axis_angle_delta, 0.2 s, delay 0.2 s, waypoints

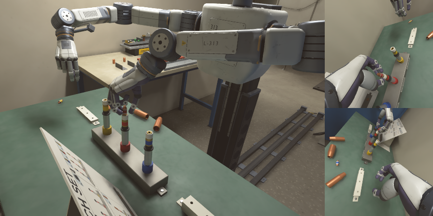R 584 -349 172, -1 0 -100, 34 94 0, 30, tips 15 24 124, 24 69 125, 6 69 125, -10 40 66, -21 39 59. L 576 13 186, 0 0 -100, -76 65 0, 16, tips 15 -31 124, 24 -62 125, 6 -62 125, -10 -40 66, -21 -39 59. Base. Camera 879 488 502, -60 -64 -48, -75 66 7

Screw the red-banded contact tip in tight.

right position: 0.0 0.0 0.0; gripper: 3.0; thumb: -0.1 0.0 0.0; index: 0.0 0.0 0.0; middle: 0.0 0.0 0.0; ring: 0.0 0.0 0.0; little: 0.1 0.0 -0.1
left position: 0.0 -0.2 -0.1; rotation: 0.00 0.00 1.00 45.7; gripper: 1.6; thumb: 0.0 0.1 0.0; index: 0.0 0.0 0.0; middle: -0.1 0.0 -0.1; ring: 0.0 0.0 -0.1; little: 0.0 0.0 0.0
base: 0.0 -0.1 0.0
